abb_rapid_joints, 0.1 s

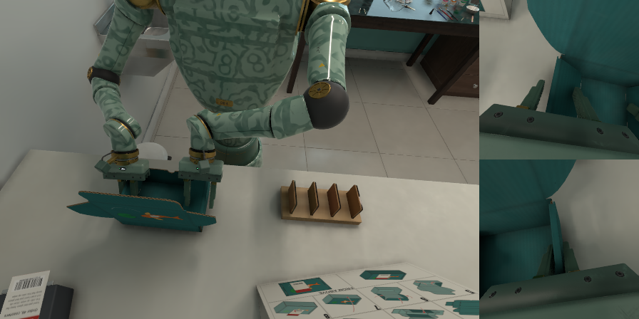R joints 28 34 -41 108 44 -84 60, 518 -191 26, 58 10 -81, 18 -98 1, 17. L joints 92 8 -118 101 68 -92 145, 494 16 65, 61 7 -79, 12 -99 1, 56. Torso joints 346. Base. Camera 759 158 682, -57 -8 -82, -21 98 5
T_ROB_R: MoveAbsJ [28.4,34.5,-41.4,108.4,43.7,-83.7,60.3], vmax, fine, tool0;
T_ROB_R: g_MoveTo 16.5;
T_ROB_L: MoveAbsJ [91.6,7.6,-118.1,101.0,67.8,-91.5,145.4], vmax, fine, tool0;
T_ROB_L: g_MoveTo 55.7;
Set_torso [345.7];
Set_base [0.0,0.0,0.0];

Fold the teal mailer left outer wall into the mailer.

T_ROB_R: MoveAbsJ [27.4,34.7,-41.7,107.8,41.1,-80.5,59.5], vmax, fine, tool0;
T_ROB_R: g_MoveTo 15.9;
T_ROB_L: MoveAbsJ [89.9,7.1,-118.6,99.2,66.1,-90.6,145.1], vmax, fine, tool0;
T_ROB_L: g_MoveTo 38.7;
